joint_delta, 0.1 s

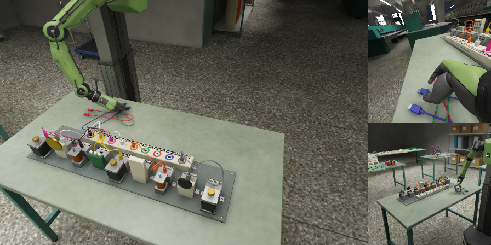R joints -56 38 77 37 83, 114 -350 38, 29 63 -72, 91 -42 0, 16, tips 15 25 124, 15 68 125, 6 44 75, -10 40 66. Torso joints 865. Base. Camera 763 -1202 796, -24 71 -66, 95 31 -1

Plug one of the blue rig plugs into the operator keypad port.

R505480531428459499t500500500i500500500m500500500r500500500 B500500500
